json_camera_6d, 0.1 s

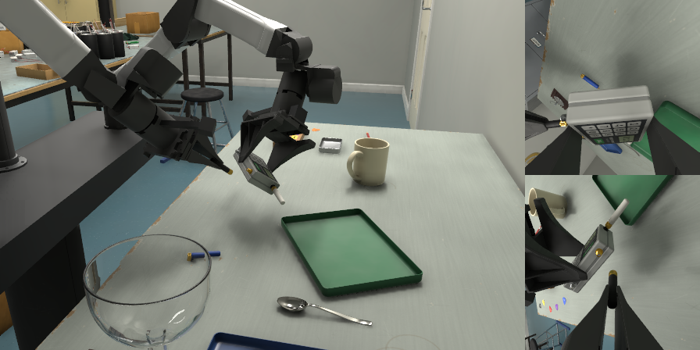R -82 -22 834, 53 44 72, -40 88 -25, 8. L -15 -20 929, -29 91 -30, 70 41 58, 65. Camera 448, 0 -92 -38
{"right": {"position": [-0.082, -0.022, 0.834], "rotation": [0.747, 0.161, -0.644, -0.402, 0.882, -0.245], "gripper": 0.008}, "left": {"position": [-0.015, -0.020, 0.929], "rotation": [-0.649, 0.046, 0.759, 0.704, 0.413, 0.577], "gripper": 0.065}}

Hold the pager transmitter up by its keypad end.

{"right": {"position": [-0.071, -0.028, 0.836], "rotation": [0.757, 0.159, -0.634, -0.375, 0.900, -0.223], "gripper": 0.000}, "left": {"position": [-0.015, -0.020, 0.929], "rotation": [-0.649, 0.047, 0.759, 0.705, 0.413, 0.577], "gripper": 0.054}}
